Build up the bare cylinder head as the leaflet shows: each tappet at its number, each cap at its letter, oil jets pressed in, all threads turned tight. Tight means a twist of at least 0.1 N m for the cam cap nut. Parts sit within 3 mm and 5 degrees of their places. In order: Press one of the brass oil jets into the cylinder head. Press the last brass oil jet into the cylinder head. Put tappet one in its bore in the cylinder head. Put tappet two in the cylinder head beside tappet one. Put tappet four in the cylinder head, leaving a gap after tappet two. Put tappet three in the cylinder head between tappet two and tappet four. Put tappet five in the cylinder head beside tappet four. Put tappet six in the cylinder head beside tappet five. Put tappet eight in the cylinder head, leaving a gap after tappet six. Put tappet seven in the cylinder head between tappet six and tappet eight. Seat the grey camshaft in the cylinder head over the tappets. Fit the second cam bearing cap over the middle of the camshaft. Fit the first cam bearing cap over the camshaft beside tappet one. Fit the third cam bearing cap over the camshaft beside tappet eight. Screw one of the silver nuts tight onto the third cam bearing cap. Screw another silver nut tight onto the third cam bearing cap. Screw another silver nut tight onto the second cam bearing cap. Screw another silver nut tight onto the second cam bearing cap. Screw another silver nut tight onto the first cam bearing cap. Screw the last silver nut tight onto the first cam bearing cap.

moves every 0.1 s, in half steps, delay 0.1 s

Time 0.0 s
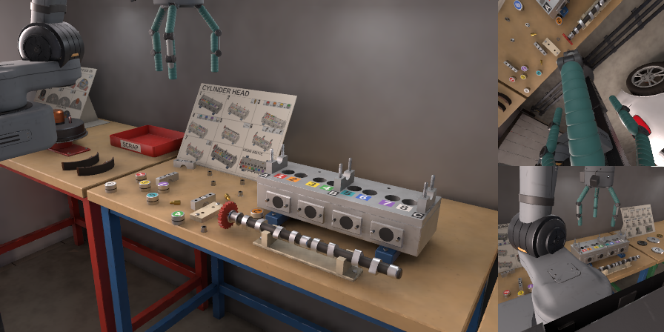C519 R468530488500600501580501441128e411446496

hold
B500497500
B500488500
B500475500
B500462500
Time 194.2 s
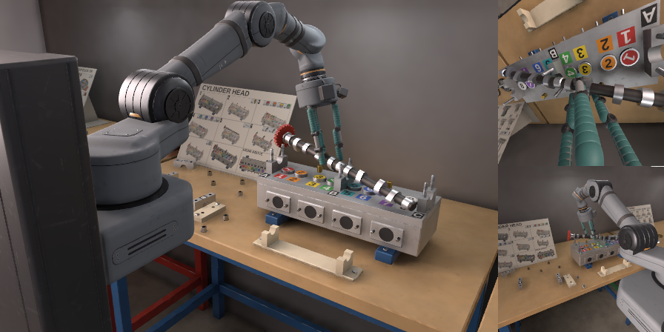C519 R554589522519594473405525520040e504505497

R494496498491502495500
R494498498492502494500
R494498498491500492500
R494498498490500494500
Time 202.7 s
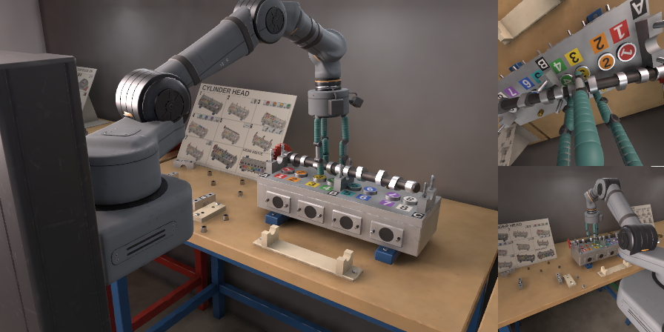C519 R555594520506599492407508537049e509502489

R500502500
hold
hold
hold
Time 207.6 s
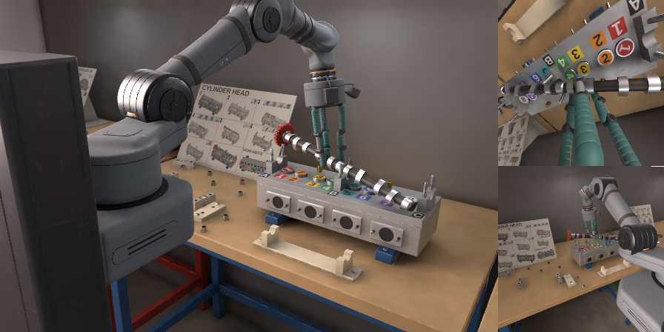C519 R555589521512598482410518539039e507502492

R494496500491498495500
R496496499490500494500
R497496497490500494500
R496496499490500494500
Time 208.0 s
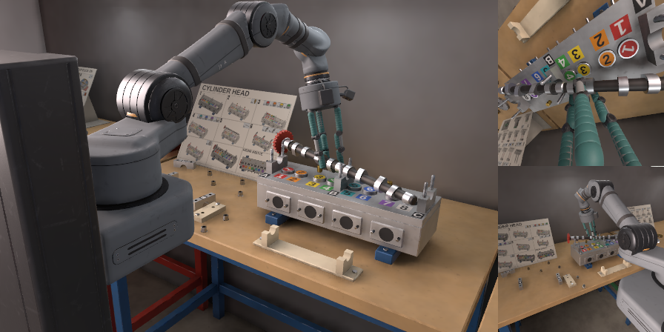C519 R555591521517595476411525538039e505505495

R496496499491500492500
R497496497491500492500
R495496496491498495500
R495496496491498495500
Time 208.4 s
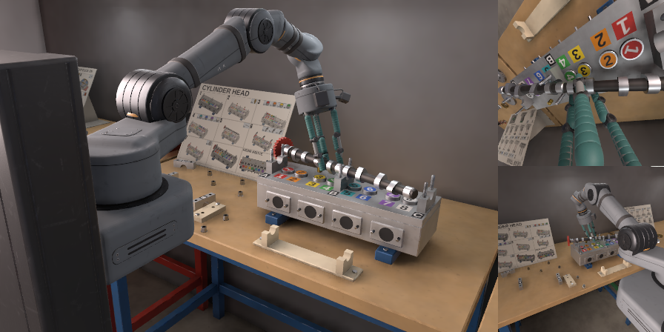C519 R555592521522593469412532535039e503508498

R497494497493500496500
R497494497495500496500
R497496497497500497500
R497498497
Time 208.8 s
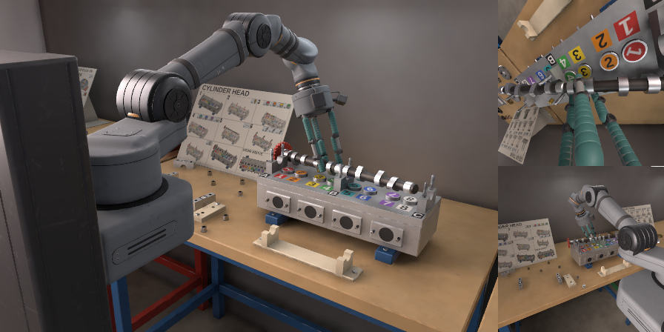C519 R555593521525591466413537534039e502510500

hold
hold
R498508496500502500510
R498510496500502500507
hold
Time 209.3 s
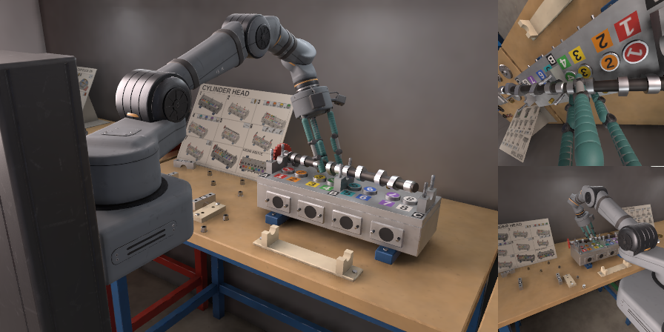C519 R555594521526590465413538533039e502511501

R498504499
R500500500
R500498500
hold
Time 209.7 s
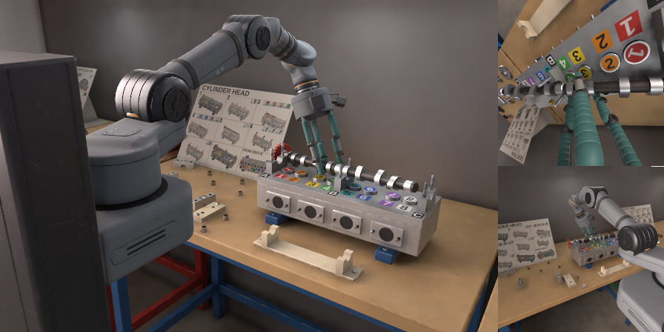C519 R555594521526590465414538533046e502512501

hold
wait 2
R500500503
R502500504
hold
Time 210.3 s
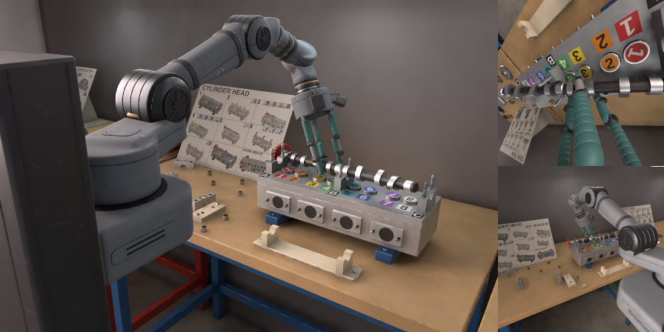C519 R555594521525590465414537534046e502512501

hold
hold
R497488503
R496478505
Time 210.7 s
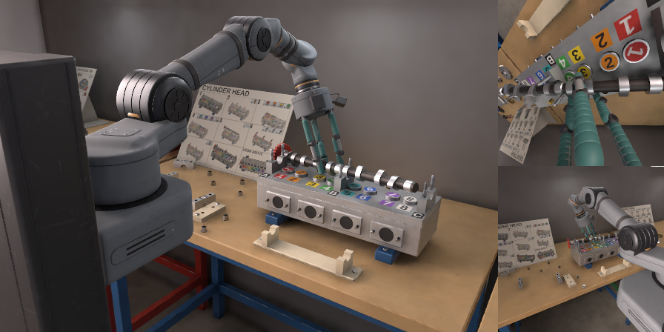C519 R555594521525590465414537534046e503512501

R495470506502498501500
R495468506502494504500
R495468503502488507500
R498474499501478511500
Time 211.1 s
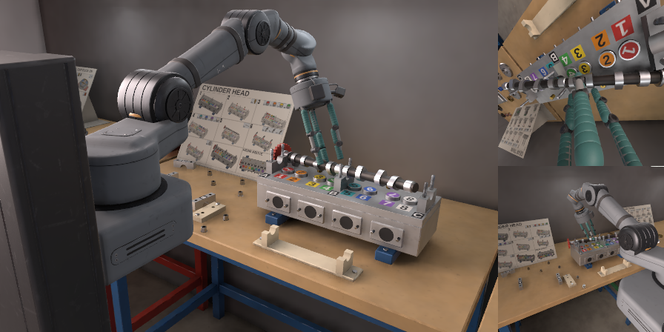C519 R554588523525591467412535531046e502509500

R499482492503464518500
R502490486506452526500
R503494481508444531500
R504498480508440533500
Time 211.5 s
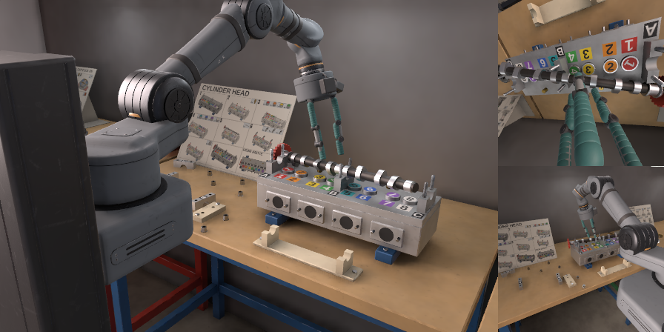C519 R554584521519595476402520504046e503501495

R506502481508440533500
R504506483508442531500
R503506484508450528500
R503506487506460524500
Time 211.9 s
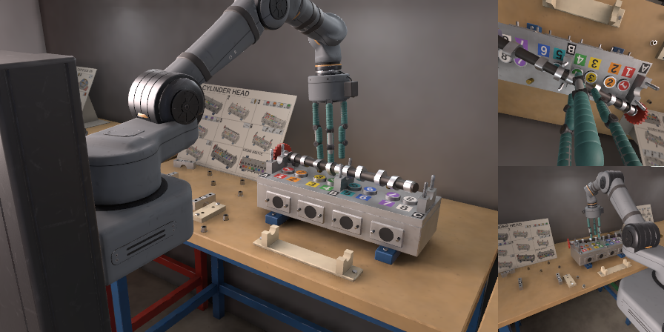C519 R554585516504599488408499461046e510496487

R503510490504472517500
R504512493502484510500
R501508496502492504500
hold
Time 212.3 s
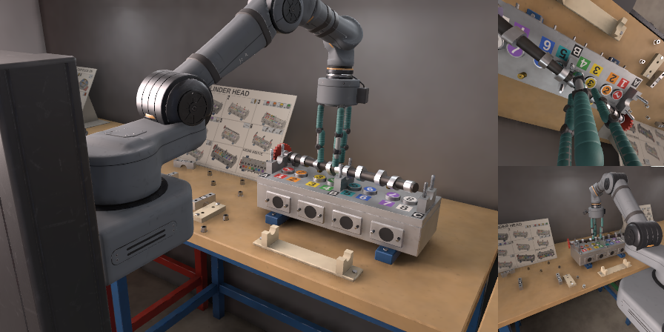C519 R555587514495599490417490445046e517497484

hold
R497506503
R497514503501500498500
R497520500
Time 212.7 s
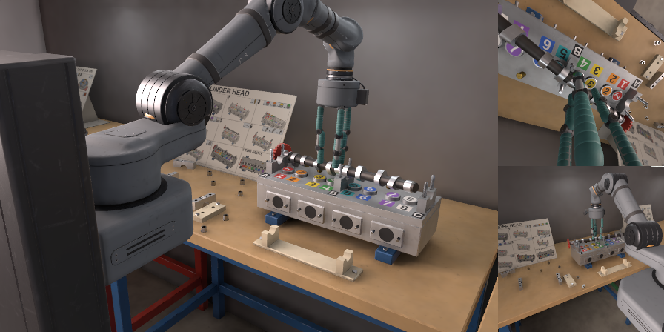C519 R555588515495599491417491444046e517497484

R500520497501500498500
R500520497
R501516498
R500510500
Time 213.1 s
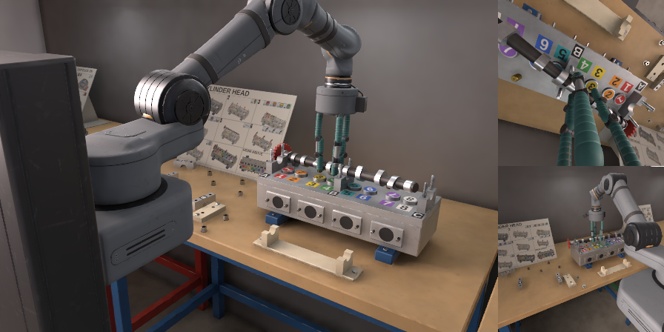C519 R555592514496600491417492444046e516498484

R500506500
hold
hold
hold
R501500498498500499476
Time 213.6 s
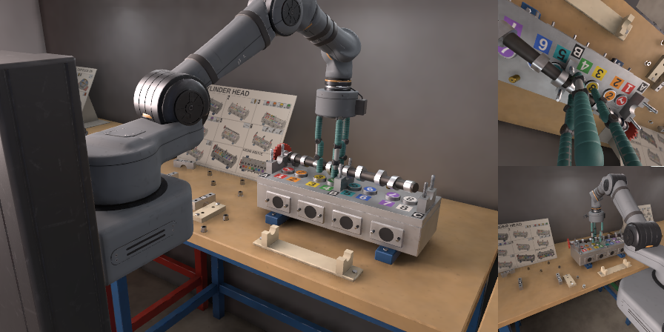C519 R555593514496600491417492444046e517498484

hold
hold
hold
hold
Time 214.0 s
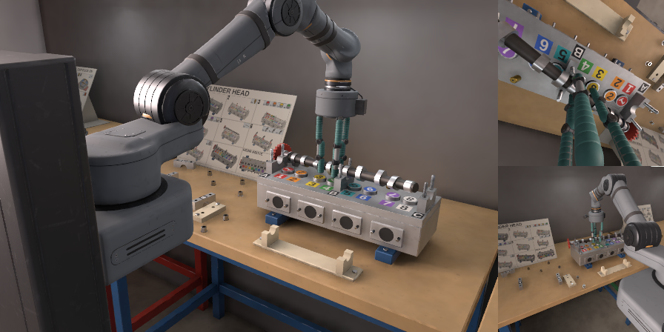C519 R555593514497600491417492445041e516499484

R500498500
R500496500
R500492500
R500488500
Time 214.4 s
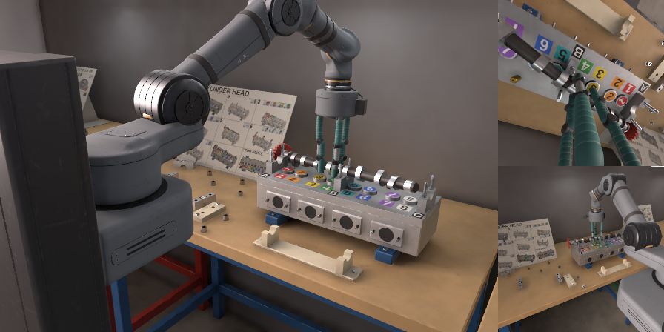C519 R555593514497600491417492444040e516498484

R500484500
R500480500501500498500
R500476500
hold
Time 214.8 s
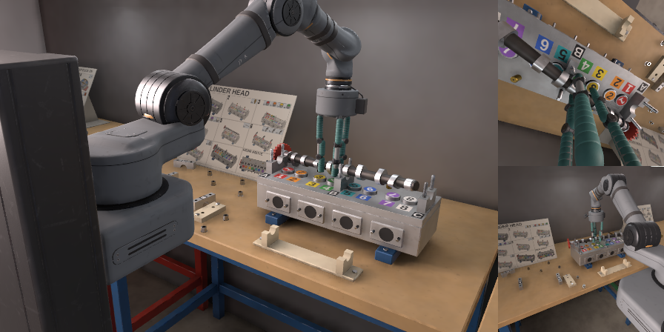C519 R555593514497599490417492444040e516498484

hold
R498476499
hold
hold
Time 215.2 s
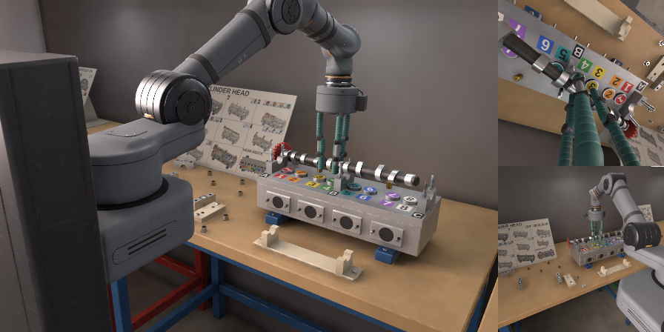C519 R555591514497599490417492444040e516497484

R498486499
R500484500504500501500
R498480499506500502500
R498476496507500504500
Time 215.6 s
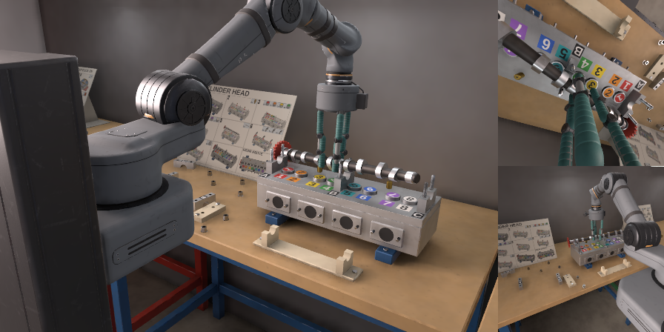C519 R555590515496600492417492444040e516497484

R498472496507502504500
R498470499507502504500
R498472499507500504500
R498474499506500505500
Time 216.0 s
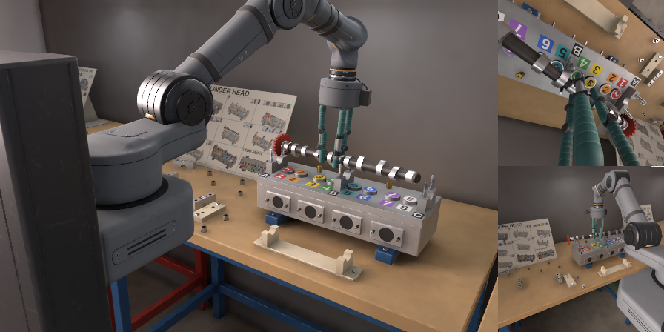C519 R555586514493600496417492444040e517495481

R497478497
R498482499
R498486499503500500500
hold
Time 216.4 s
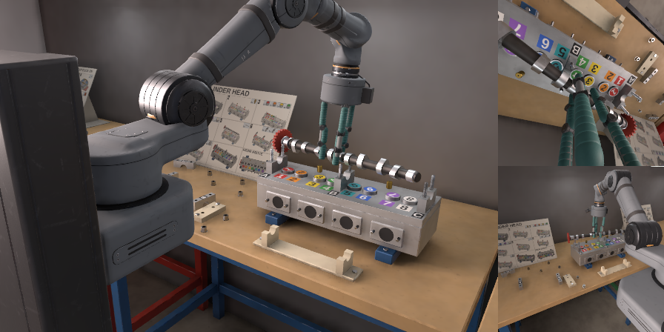C519 R555585514491600498417491444040e518494480

hold
hold
hold
R497486497
R495484496
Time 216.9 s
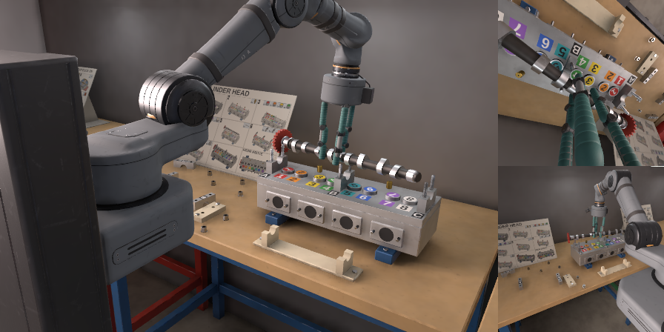C519 R555585514491600498418492444040e518494480

hold
hold
hold
R498484499503500500500
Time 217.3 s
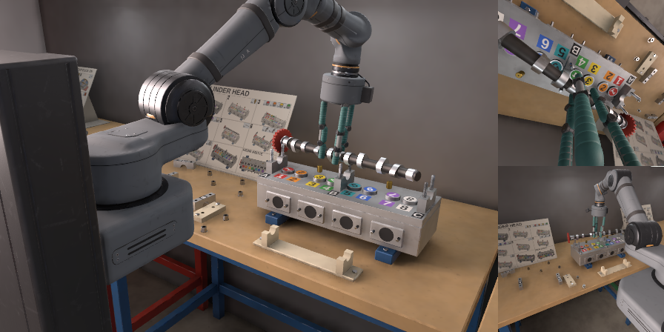C519 R555584514491600498418492444040e518494479

R497480497504500501500
R498472496506500502500
R498466496507498504500
R497464497509496502500
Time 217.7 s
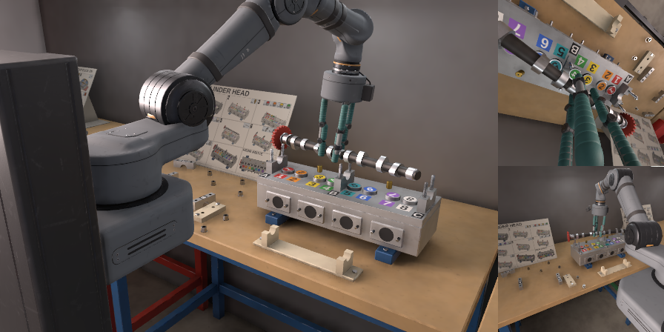C519 R555582514490599501418492443040e518493478

R494464498507496501500
R490468497507492498500
R490470497508490497500
R488476495510486495500
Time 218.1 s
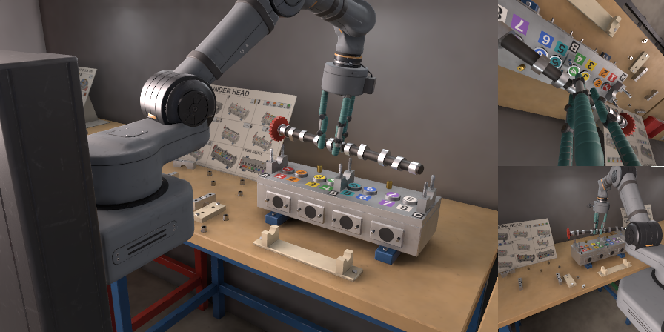C519 R554577514490599505421495438040e516489475

R491480495508486494500
R491484495506486492500
R488488498506486492500
R487490497508486494500
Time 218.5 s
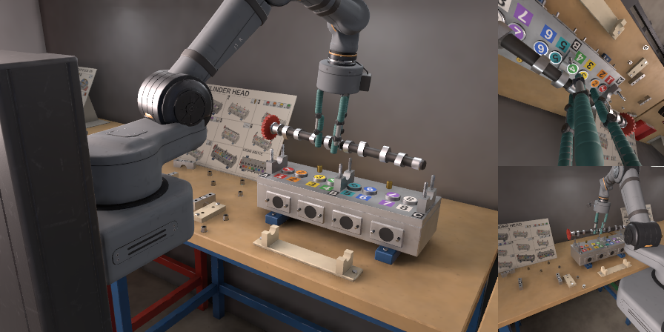C519 R552576514494599510428503430040e512484473

R490490494507488495500
R492494494505490497500
R495498496505492497500
R494502498504494498500
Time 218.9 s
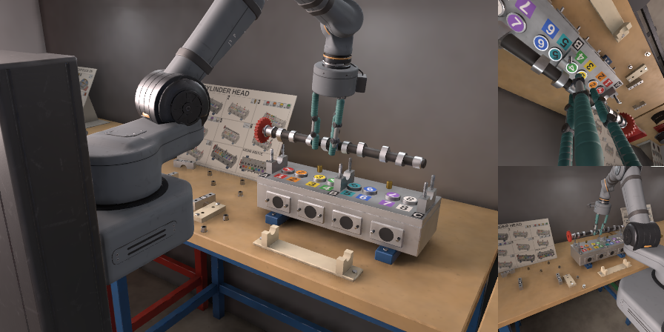C519 R551577513496599514436508424040e509481471

R495504496504496498500
R495504496
R497502497
R498500499
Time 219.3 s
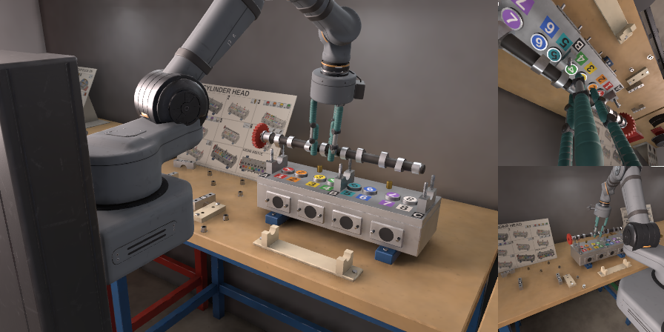C519 R550581513497599515438510423040e509482471

R497498497
hold
hold
hold
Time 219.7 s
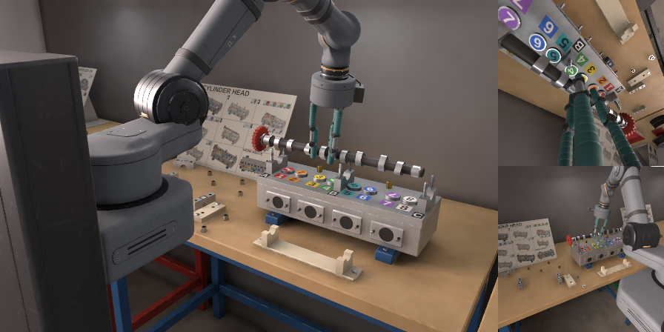C519 R550583513497599515438510423040e509482471

hold
R500492497
R501496498
R501500498
R500504497
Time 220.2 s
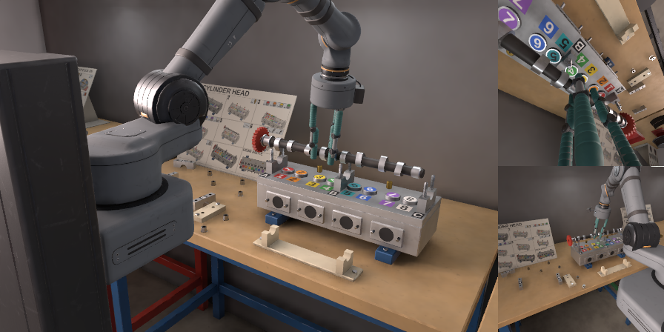C519 R550584513497599515438510423040e510483472

R498510496
R497510497
R498508499501498498500
R498504499
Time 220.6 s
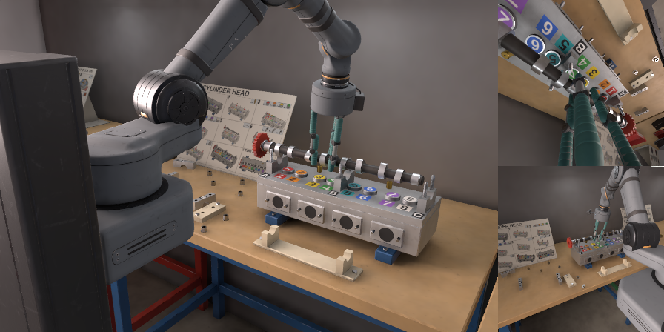C519 R551588513497599515437510423040e511485473

R500502497
R500498497
R500496497
R498494499
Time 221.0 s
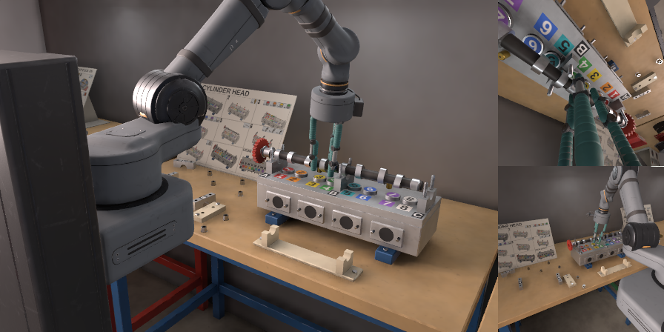C519 R551591513498599515438510422040e512486474

hold
R497490497
hold
R498490499502500501500
R498490499
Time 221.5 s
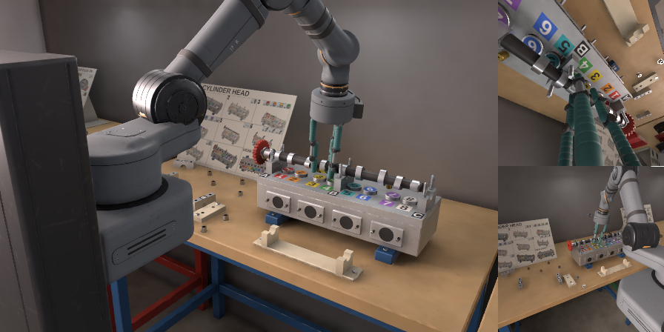C519 R551592513498599515438511422040e512486474

hold
R498500499500500500510
R498500499500500500506
hold
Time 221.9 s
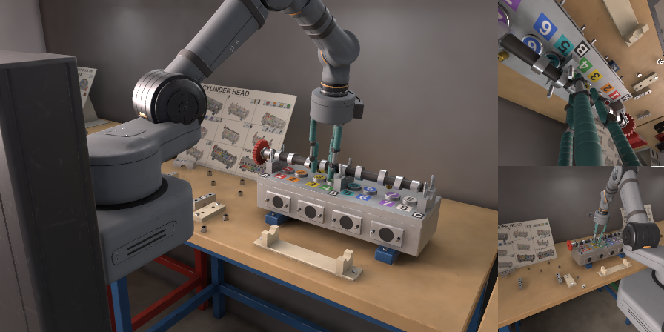C519 R551592513497599515438510422042e512487474

hold
hold
hold
R498500499
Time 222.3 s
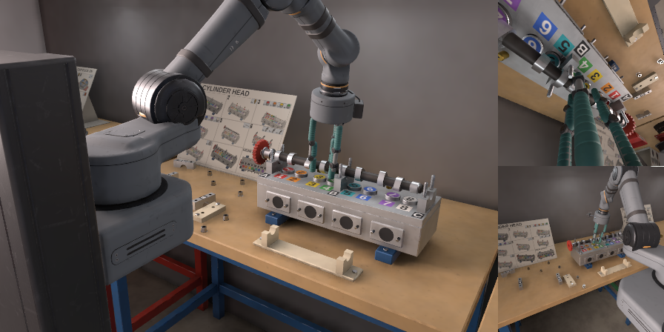C519 R551592513498599515438510422046e512487474

R498498499
hold
hold
hold
hold
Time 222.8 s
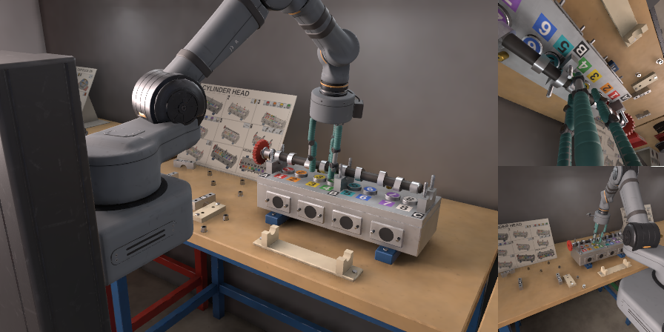C519 R551592513497599515438510422046e512486474

hold
hold
R502500501
hold
R502500501
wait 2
R500490497
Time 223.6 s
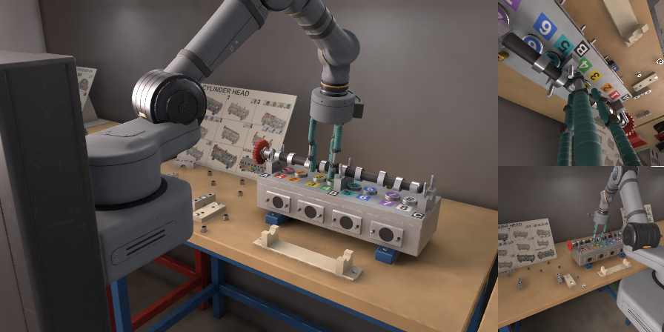C519 R551592513497599515438510422046e512487474

R501480496
R500470494500502500500
R500466494500506500500
R500470497499514502500
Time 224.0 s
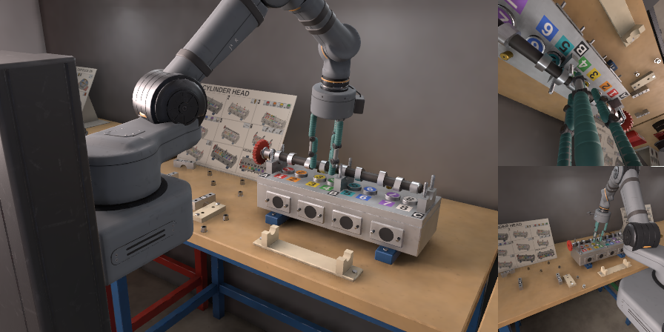C519 R551588513498599515438510423046e511485473

R499476502496522502504
R498484509495536503500
R495492515493550502500
R494500516492560503500
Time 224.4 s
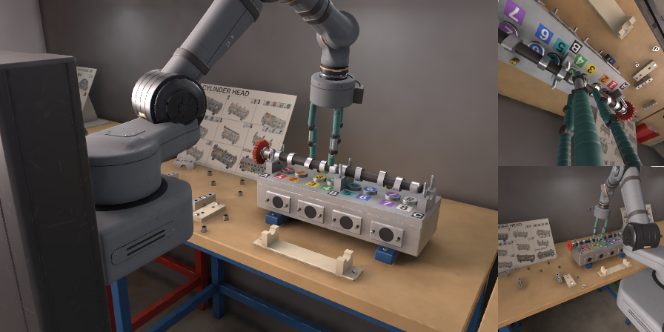C519 R551583513499599513425508435050e509483473

R493504518492564503500
R494506519490564502500
R494506516490560502500
R495506515493552502500
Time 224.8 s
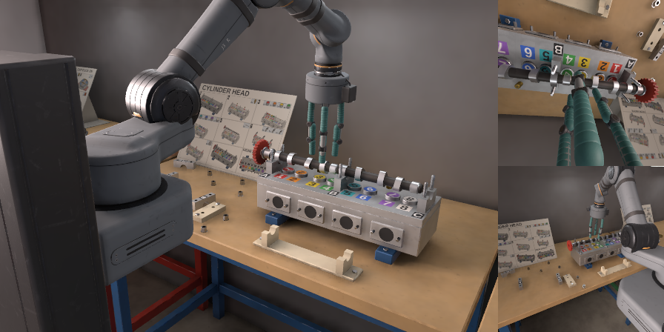C519 R549583517501600506403502475050e507486478

R495508512495542503500
R495510509496528502500
R498510506497518500500
R500506503
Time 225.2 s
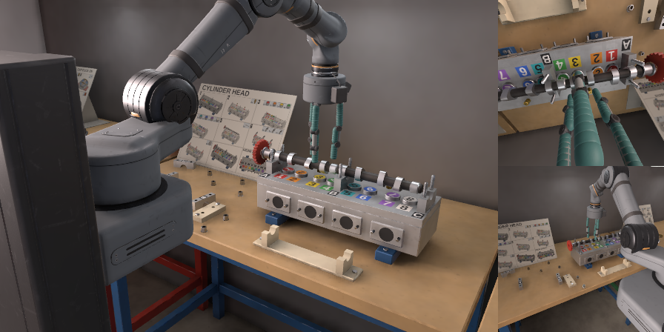C519 R548585519500600501400500507050e507490482

R502502501
hold
hold
R500508500
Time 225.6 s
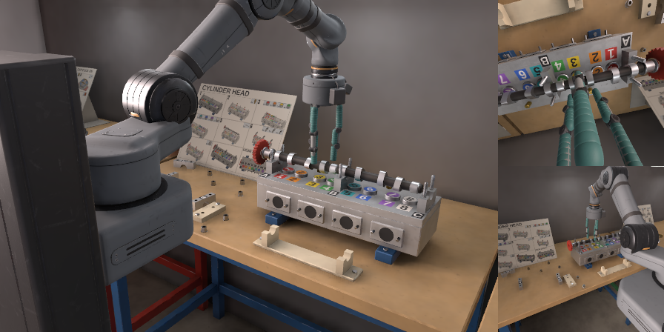C519 R548586519500600501401500511050e507491483

R502516501499500502500
R502522501
R502524501
R499522502
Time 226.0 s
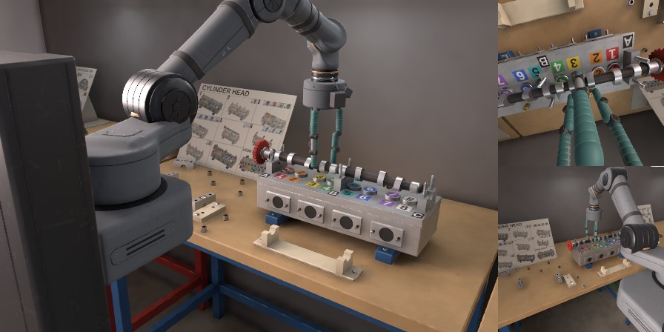C519 R549589520499600500401499511050e508493484

R498516499
R498510499
R500506500
hold
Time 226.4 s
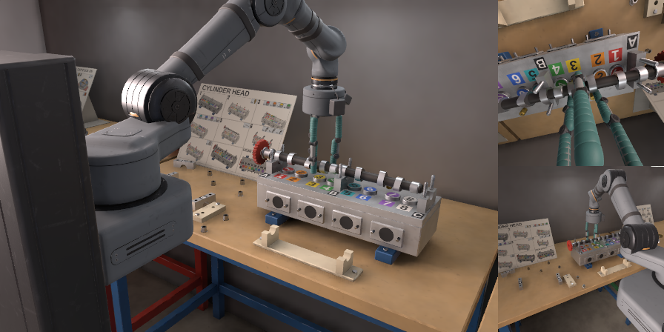C519 R548593520499600500401499511050e508494484

hold
hold
R501500498500498500470
R501502498
hold
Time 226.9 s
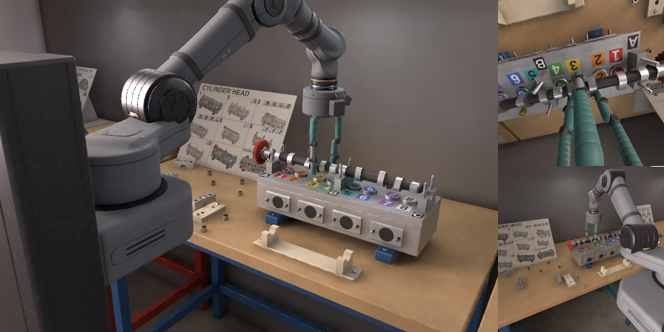C519 R548593520499600500401499510050e509494484

hold
hold
hold
hold
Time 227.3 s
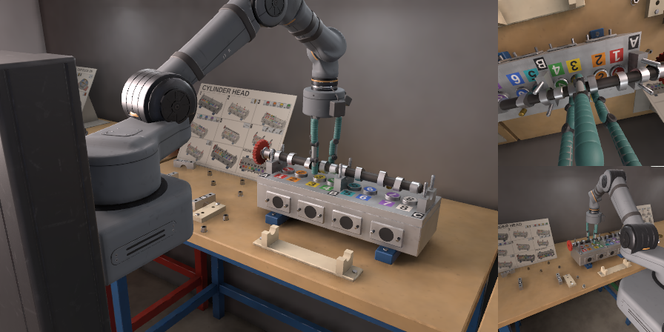C519 R548593519499600500401499510039e509494484

hold
R500498500
R500496500
R500494500502500501500
R499490502
R499488502503498503500
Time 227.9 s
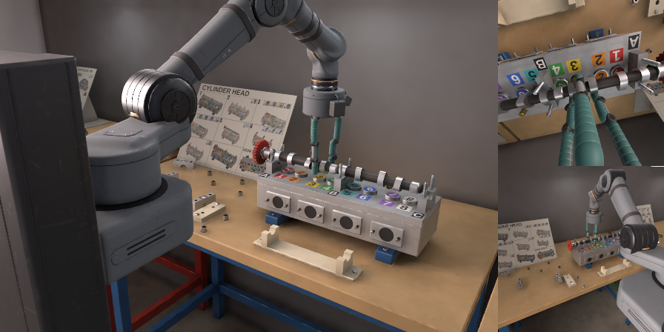C519 R548593519499600500401499511038e509494484

hold
R500488500502500504500
hold
hold
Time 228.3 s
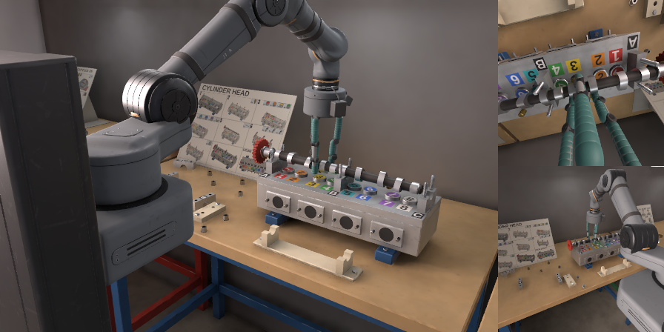C519 R548593519498600501401498511038e509494484

hold
hold
R501490498
R505490497
R508490494
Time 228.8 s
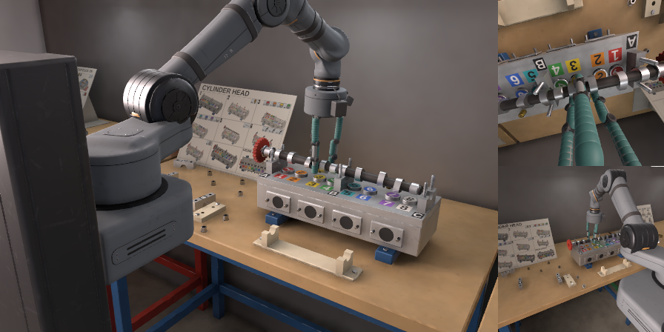C519 R548593519497600501401497511038e510494484

R512490492
R513490490
R513490490
R512490492
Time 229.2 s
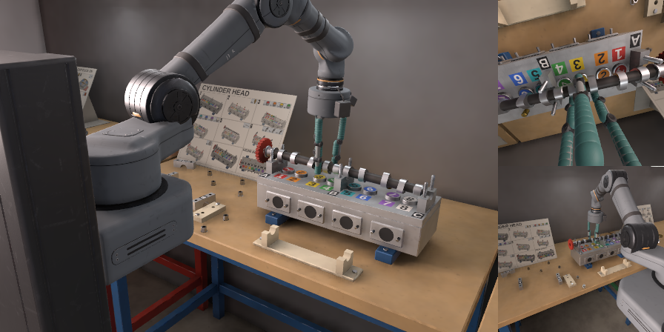C519 R550593518497600501401497511038e511494483

R512490492
R511490491
R511490491
R508488491
